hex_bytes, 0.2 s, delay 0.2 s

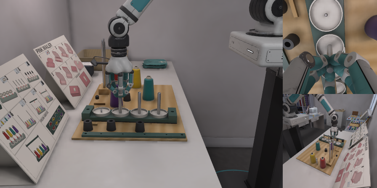R -81 356 961, 0 100 0, 89 0 45, 8, tips 0 -12 146, 12 -4 146, 7 9 147, -7 9 147, -11 -3 147. Base. Camera 471, 0 35 94, 100 -1 0

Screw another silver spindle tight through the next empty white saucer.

80080080080C8027EBFFF80080080081B7FC81380780C80D7EB8128137E67ED816800800800
